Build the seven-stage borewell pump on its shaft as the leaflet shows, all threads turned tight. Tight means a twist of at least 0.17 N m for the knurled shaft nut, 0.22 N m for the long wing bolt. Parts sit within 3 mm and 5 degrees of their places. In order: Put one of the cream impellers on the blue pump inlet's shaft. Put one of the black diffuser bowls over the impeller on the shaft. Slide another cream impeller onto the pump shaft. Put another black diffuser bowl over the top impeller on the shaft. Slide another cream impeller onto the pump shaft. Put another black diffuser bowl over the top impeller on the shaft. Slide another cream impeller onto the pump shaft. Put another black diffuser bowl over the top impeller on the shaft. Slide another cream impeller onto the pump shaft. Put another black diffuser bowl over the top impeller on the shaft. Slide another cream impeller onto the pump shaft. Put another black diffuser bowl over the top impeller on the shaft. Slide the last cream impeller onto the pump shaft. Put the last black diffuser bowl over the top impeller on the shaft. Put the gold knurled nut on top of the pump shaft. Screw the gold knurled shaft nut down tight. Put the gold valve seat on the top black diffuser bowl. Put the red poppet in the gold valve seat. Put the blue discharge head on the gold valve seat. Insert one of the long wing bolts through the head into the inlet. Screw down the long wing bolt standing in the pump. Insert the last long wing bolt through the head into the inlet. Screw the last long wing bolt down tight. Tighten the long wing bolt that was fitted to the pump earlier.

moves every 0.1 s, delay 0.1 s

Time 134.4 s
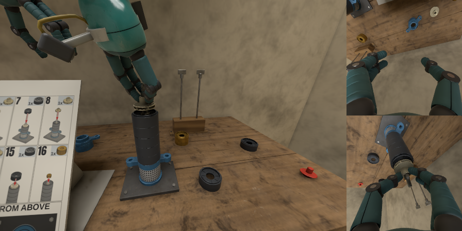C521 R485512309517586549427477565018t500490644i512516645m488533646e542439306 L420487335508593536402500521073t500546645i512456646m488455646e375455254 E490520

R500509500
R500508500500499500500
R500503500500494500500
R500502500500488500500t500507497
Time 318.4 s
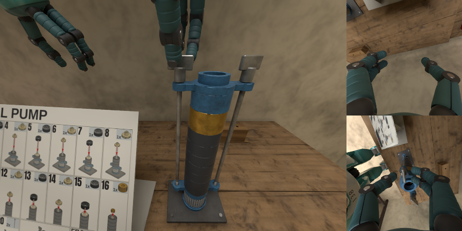C529 R502500291500600500526500596027t500477646i512522646m488521647e569414273 L437505325514593535407500536074t500546645i512455646m488455647e376446253 E500529

R499501499500494500500t500505500i500495500m500495500
R500501499t500505500i500495500m500495500
R500500499500499500500t500505500i500495500m500495500
R500500500t500505500i500495500m500494500
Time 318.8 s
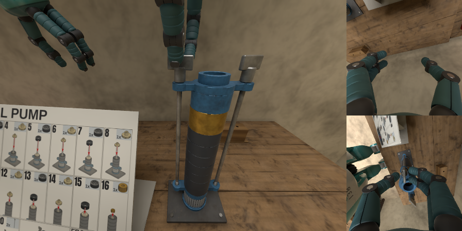C529 R502500291500600500521500598015t500483646i512516646m488515647e570415273 L437505325514593535407500536074t500546645i512455646m488455647e376446253 E500529

Rt500505500i500495500m500494500
Rt500505500i500495500m500494500
Rt500505500i500495500m500494500
R500500500500503500500t500505500i500495500m500494500
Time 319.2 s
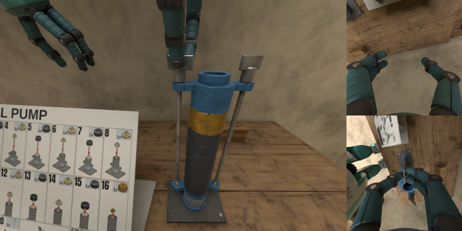C529 R502500291500600500520500598005t500488646i512511647m488510647e570415273 L437505325514593535407500536074t500546645i512455646m488455647e376446253 E500529

R500500500500516500500t500500499i500495500m500499499e496494496
R500501499500529500500t500512494i500491496m500489495
R500501499499532500500t500525486i500484491m500479489
R500500499499531500500t500533478i500478486m500470483e493490493
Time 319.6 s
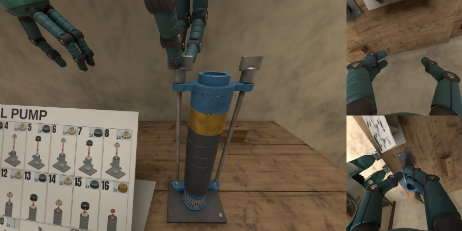C529 R502501291500600500553500585001t500491645i512507646m488510647e568412271 L437505325514593535407500536074t500546645i512455646m488455647e376446253 E500529

R500500499500528500500t500531479
R500500499500526500500t500530480i500477487
R500499499499523501500
R500499499499521501500
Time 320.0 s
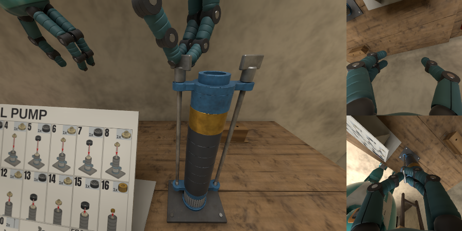C529 R502500291500600500582500557000t500492644i512507646m488509647e565408269 L437505325514593535407500536074t500546645i512455646m488455647e376445253 E500529

R499499498500518500500
R499499498500516500500
R499499498500513501500e496494495
R499499498500510501500
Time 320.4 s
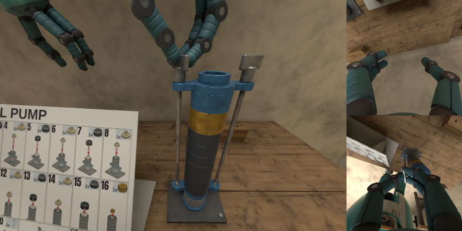C529 R502501291500600501594500535000t500492645i512507646m488509647e563406267 L437505325514593535407500536074t500546645i512455646m488455647e376446253 E500529

R499499498499505500500
hold
hold
hold
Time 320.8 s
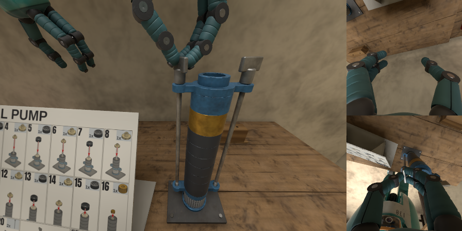C529 R502501291500600500595500531000t500492645i512507646m488509647e563406266 L437505325514593535407500536074t500546645i512455646m488455647e376446253 E500529

Rt500523486i500482491m500477488
Rt500508497i500494498m500492497
R499498498t500499500i500501500m500501500
R499497498t500498500i500502500m500502500
R499495498t500497499i500502499m500502499
R500491499t500496499i500503499m500503499
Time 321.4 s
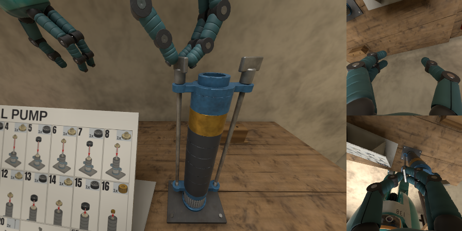C529 R502500291500600500595500531006t500489645i512511647m488513648e563406266 L437505325514593535407500536074t500546645i512455646m488455647e376446253 E500529

R500487501t500495501i500505500m500504499
R501485502500496500500t500496501
R501490502501478500500t500497501m500502500
R501497501501459500500e510509508
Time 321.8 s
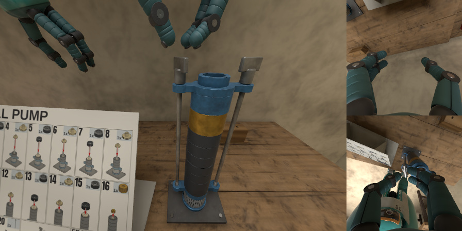C529 R502495291500600500593500537014t500485645i512515646m488516647e565405265 L437505325514593535407500536074t500546645i512455646m488455647e376446253 E500529

R501500500501450500500
R500500500501449500500t500499500m500499500
R500500500501449500500e508515511
R501500500500449499500
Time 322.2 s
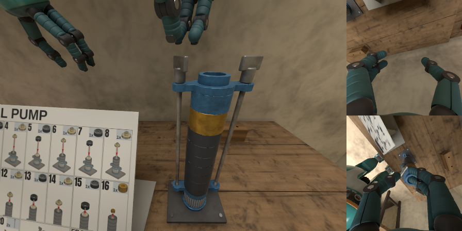C529 R502494291500600500534500594016t500483645i512516646m488516647e571412271 L437505325514593535407500536074t500546645i512455646m488455647e376446253 E500529

R500500500501449499500e506513509
R500501501501449500500
R500500501500449500500e506513508
R501499500500448500500
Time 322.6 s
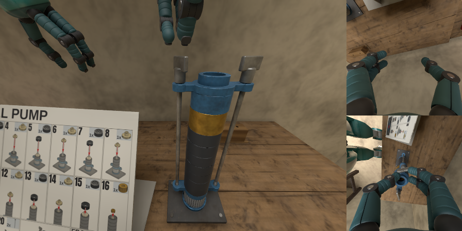C529 R502494291500600500458500591016t500483645i512516646m488516647e573418275 L437505325514593535407500536074t500546645i512455646m488455647e376446253 E500529

R500500499501448500500
R500501500501449500500e504513507
R500500501501449500500
R500500500501449500500
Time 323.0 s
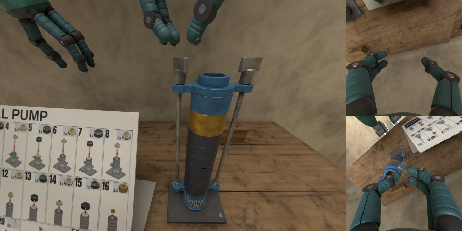C529 R502495291500600500406500534016t500483645i512516646m488516647e575424278 L437505325514593535407500536074t500546645i512455646m488455647e376446253 E500529

R500501500501449499500e502511506
R500500500501452499500
R500499500500470500500
R500500500500489500500
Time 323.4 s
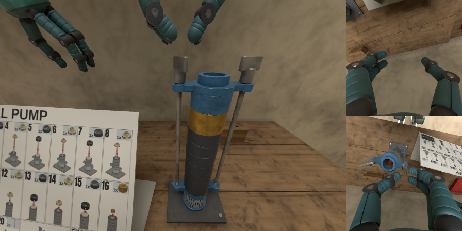C529 R502494291500600500405500470016t500483645i512516646m488516647e576429280 L437505325514593535407500536074t500546645i512455646m488455647e376446253 E500529

hold
hold
R500504498500502500500t500504500i500496500m500495500
R499509497t500505500i500495500
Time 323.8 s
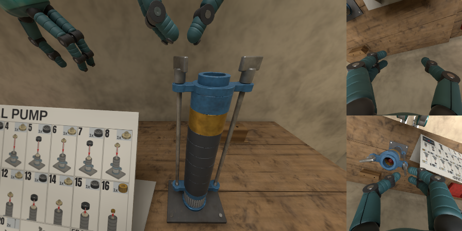C529 R502495291500600500405500470014t500484645i512515647m488515647e576429280 L437505325514593535407500536074t500546645i512455646m488455647e376446253 E500529

R499514499500495500500i500495500m500494500
R500516500500488500500t500505500i500495500m500494500
R500511500500490500500t500505500i500495500m500494500
R500505500500498500500t500505500i500495500m500499499e499499500
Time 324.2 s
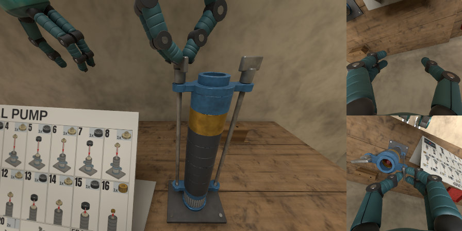C529 R502500291500600500408500460004t500489645i512510647m488510647e576432282 L437505325514593535407500536074t500546645i512455646m488455647e376446253 E500529

R500502500500508500500t500506497i500495498m500494497
R500501500499517500500t500518490i500486493m500484492
R500501500499521500500t500528481i500478487m500475487
R500501500500521500500t500531479i500477487m500472485
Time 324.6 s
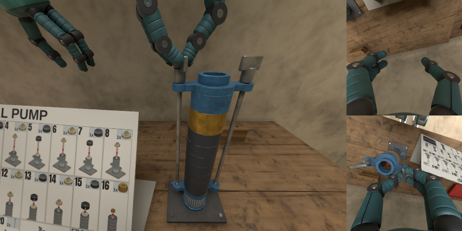C529 R502501291500600500403500474000t500491645i512507646m488509647e576431282 L437505325514593535407500536074t500546645i512455646m488455647e376446253 E500529

R500500500500521500500
R500500500500520500500
R500500500500520500500e498493497
R500500500500521500500
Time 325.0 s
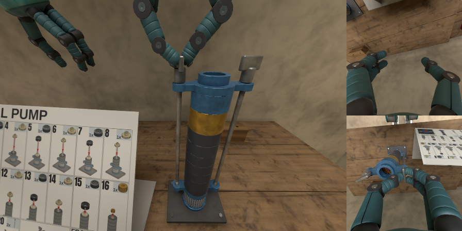C529 R502501291500600500400500506000t500491645i512507646m488509646e575430281 L437505325514593535407500536074t500546645i512455646m488455647e376446253 E500529

R500500500499521500500
R500500500499520500500
R500500500500520500500
R500500500500521500500e497493497
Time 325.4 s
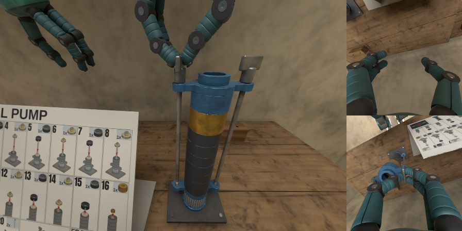C529 R502501291500600500408500540000t500491645i512507646m488509646e575427280 L437505325514593535407500536074t500546645i512455646m488455647e376446253 E500529

R500500500499521500500
R499500500499520500500
R499500500500520500500
R500500500500521500500
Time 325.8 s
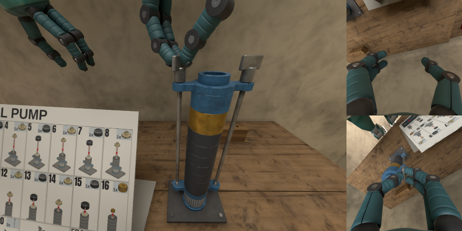C529 R502501291500600500425500566000t500491645i512507646m488509646e574424279 L437505325514593535407500536074t500546645i512455646m488455647e376446253 E500529

R500500500499521500500e498493496
R499500500499519500500
R499500500500514500500
R500500500500510500500
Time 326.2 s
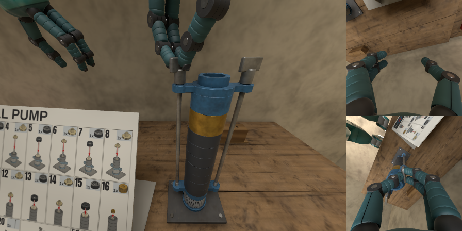C529 R502501291500600500444500583000t500491645i512507646m488509647e573423277 L437505325514593535407500536074t500546645i512455646m488455647e376446253 E500529

R500500500500508500500
R499500500500507500500
R499500500499507501500
R500500500499507501500
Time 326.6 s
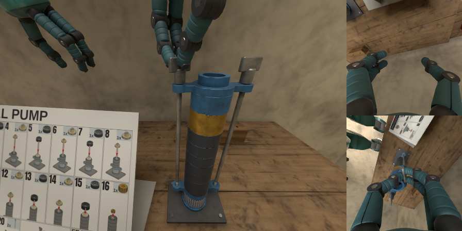C529 R502501291500600501454500589000t500491645i512507646m488509647e573422277 L437505325514593535407500536074t500546645i512455646m488455647e376446253 E500529

R499500500500507500500
R499500500500507500500
R499500500499507500500
R499500500499508500500
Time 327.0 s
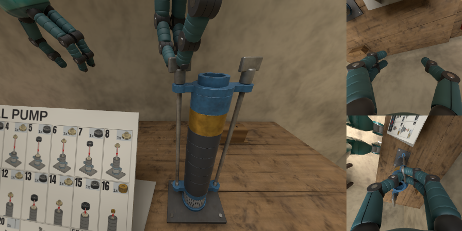C529 R502501291500600500463500593000t500491645i512506646m488509647e573421277 L437505325514593535407500536074t500546645i512455646m488455647e376446253 E500529

R499500500500508500500
R499500500500507501500
R500500500500507501500
R500500500499508500500
